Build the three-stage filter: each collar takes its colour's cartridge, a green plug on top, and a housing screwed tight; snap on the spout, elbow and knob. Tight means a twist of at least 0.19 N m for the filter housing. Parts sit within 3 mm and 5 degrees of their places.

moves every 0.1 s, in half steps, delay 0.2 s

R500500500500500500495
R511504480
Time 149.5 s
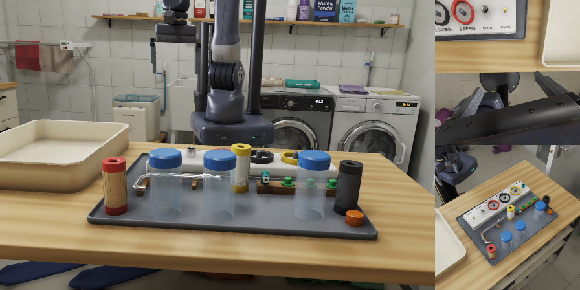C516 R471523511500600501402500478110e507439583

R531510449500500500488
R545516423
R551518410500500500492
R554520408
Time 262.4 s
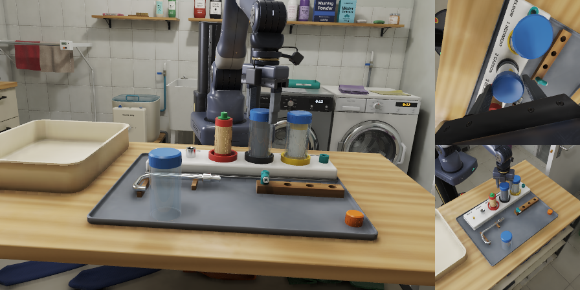C516 R528546463499600500561500421061e517454540

hold
R499498501500500500497
hold
R499500501500508500497
R499500501500546500500
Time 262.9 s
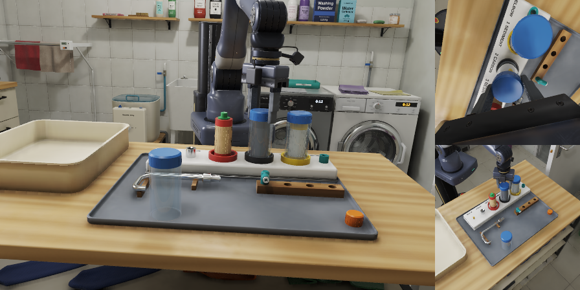C516 R528545462499600500561501421058e517454540

R499500501500586500500
R499500501500606500500
R499500501500608500500
R499500501500608500500
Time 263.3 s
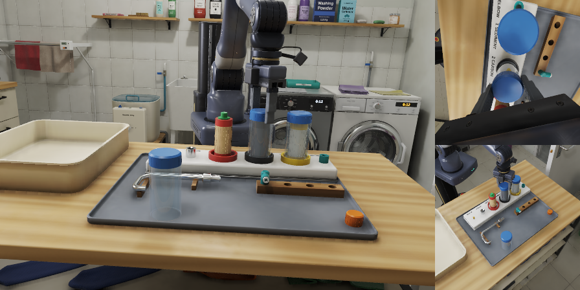C516 R528545462499600500523501403058e517454539

R499500501500610500500
R499500501500608500500
R499500501500610500500
R499500501500610500500
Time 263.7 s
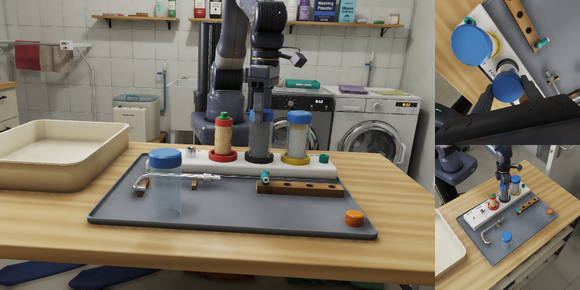C516 R528546462499600500445500417058e517454539

R499500501500610500500
R499500501500608500500
R499500501500608500500
R499500501500608500500
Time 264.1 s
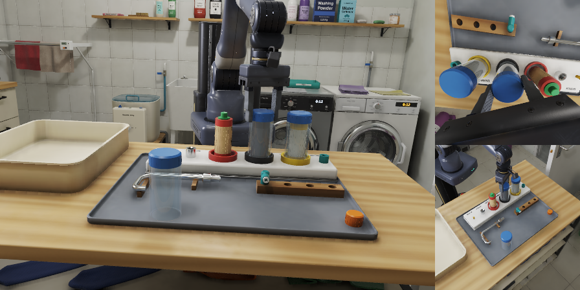C516 R528546462500600500401500484058e517454540

R499500501500608500500
R499500501500610500500
R499500501500610500500
R499500501500610500500
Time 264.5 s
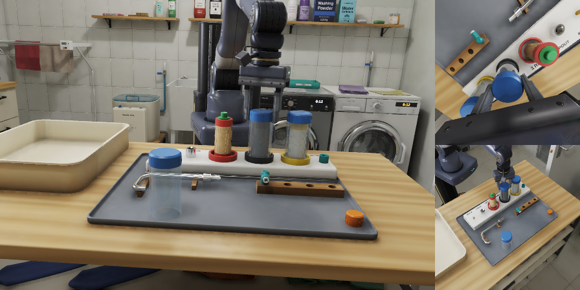C516 R528546462500600500420500560058e517454540

R499500501500608500500
R499500501500608500500
R499500501500608500500
R499500501500608500500
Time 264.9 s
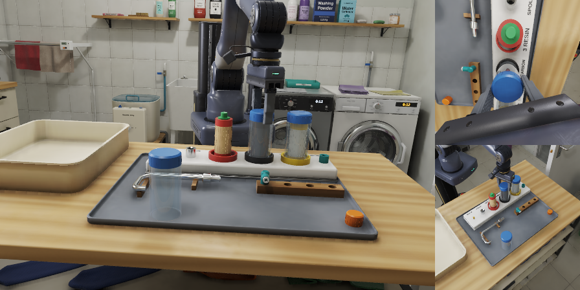C516 R528546462499600500490500599058e517454540

R499500501500606500500
R499500501500592500500
R499500501500576500500
R499500501500554500500
